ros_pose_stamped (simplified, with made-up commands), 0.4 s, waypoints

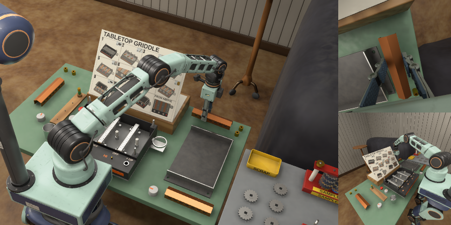R 628 -313 58, 0 -1 -100, 100 -8 0, 40. Base. Camera -599 -496 1241, 69 20 -70, 35 -93 8
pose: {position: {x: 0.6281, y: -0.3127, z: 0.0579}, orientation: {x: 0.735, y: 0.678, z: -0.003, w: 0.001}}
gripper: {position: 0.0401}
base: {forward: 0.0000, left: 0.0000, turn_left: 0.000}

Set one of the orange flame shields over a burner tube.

pose: {position: {x: 0.5246, y: -0.3017, z: 0.1630}, orientation: {x: 0.840, y: 0.543, z: -0.002, w: 0.001}}
gripper: {position: 0.0355}
base: {forward: 0.0000, left: 0.0002, turn_left: 0.000}
